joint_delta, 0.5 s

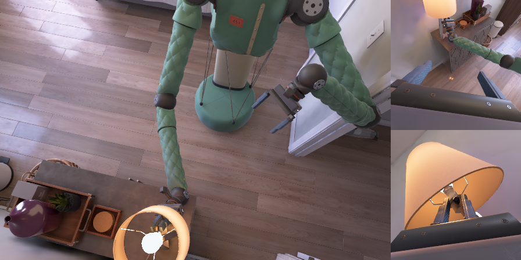R joints 46 11 -35 63 -115 -53 -18, 1077 -160 270, 64 -18 75, 21 -89 -40, 29. L joints 53 45 -29 140 -113 88 19, 614 137 407, 56 -51 -65, -75 -64 -15, 110. Torso joints 733. Camera 1004 -33 1249, -32 -8 -94, -23 97 0

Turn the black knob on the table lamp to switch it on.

R401544520648549618400540 L501500500500501501501500
